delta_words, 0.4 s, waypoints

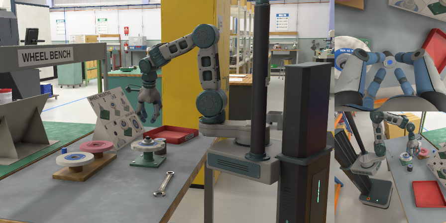R -90 368 1772, -4 96 28, 79 -14 60, 36, tips 0 -28 157, 27 0 157, 0 28 157, -28 0 157. Base. Camera 550, 0 19 98, 100 1 0

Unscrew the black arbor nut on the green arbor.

R left 27 up 8 near 39 tipnear 7 ccw 15 tipright 2 open 1t500500500i500500500m500500500r500500500 B500500500
